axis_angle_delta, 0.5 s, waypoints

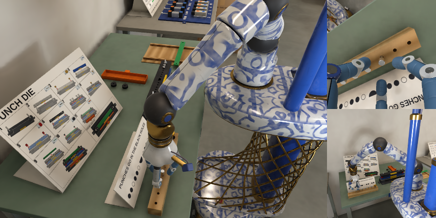R 324 448 911, 0 0 -100, 87 50 0, 39, tips 0 -27 147, 24 14 147, -24 14 147. Base. Camera 233 854 1530, 15 -73 -66, -98 -20 0

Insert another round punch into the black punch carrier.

position: 0.1 0.0 -2.3; gripper: 2.0; thumb: 0.0 1.0 0.0; index: -0.9 -0.5 0.0; middle: 0.8 -0.4 0.0
base: 0.0 0.0 0.0
